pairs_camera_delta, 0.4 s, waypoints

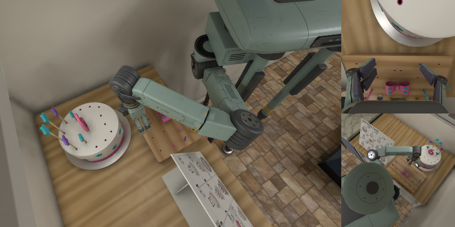R -131 27 704, -1 47 88, -52 -75 40, 104. Base. Camera 1591, 1 -47 -88

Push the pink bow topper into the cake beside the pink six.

position x=+0 y=+0 z=+0 | base forward=-33 left=-13 turn_left=+0.0
